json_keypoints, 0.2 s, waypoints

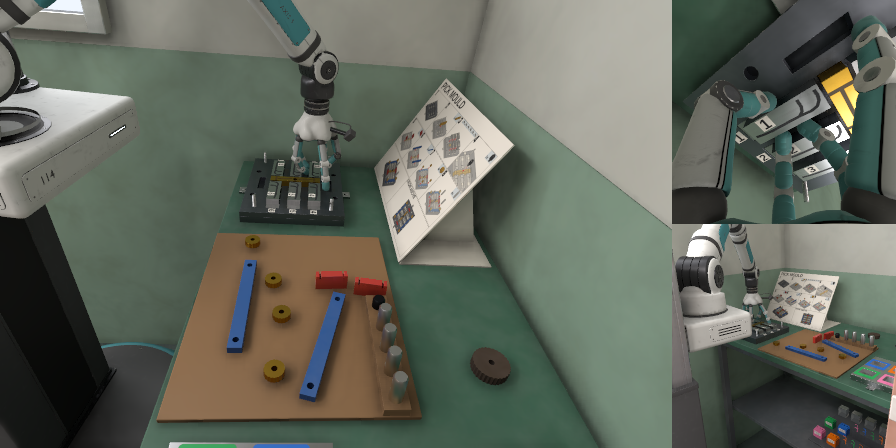R 496 400 45, 0 1 -100, -99 -13 0, 30, tips 0 -25 146, 89 -29 145, 13 18 145, -13 17 145, -89 -29 145. Base. Camera 601 -517 502, -3 83 -56, 99 9 8
{"arm": {"points": [496.4, 398.7, 164.6, 521.3, 403.1, 44.6, 471.5, 396.4, 44.6], "thumb": [0.0, -25.4, 145.5], "index": [89.3, -29.2, 145.3], "middle": [13.1, 17.6, 144.6], "ring": [-13.5, 17.4, 144.8], "little": [-89.3, -29.0, 145.4]}, "base": [0.0, 0.0, 0.000]}

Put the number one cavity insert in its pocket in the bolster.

{"arm": {"points": [496.0, 398.6, 164.0, 522.1, 403.1, 44.1, 470.1, 396.1, 44.0], "thumb": [0.0, -24.4, 146.0], "index": [89.1, -29.2, 145.4], "middle": [15.6, 19.6, 145.6], "ring": [-14.7, 18.2, 145.1], "little": [-89.1, -29.1, 145.4]}, "base": [-0.2, 0.0, 0.000]}
